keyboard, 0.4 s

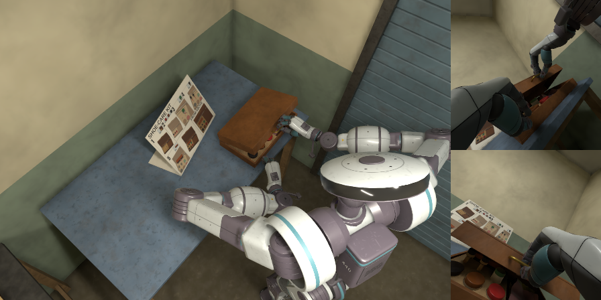R 274 1459 1024, -59 68 45, -53 -74 42, 0, tips 22 49 152, 29 65 153, 6 66 153. L 205 1544 854, -17 69 70, 16 72 -67, 4, tips 22 -46 153, 30 -70 155, 6 -70 154. Base. Camera 1608, 0 85 52, 100 0 0

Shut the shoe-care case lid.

R> d9 f36 s7 i2 j3 thumb -1 0 1 L> a36 r12 s46
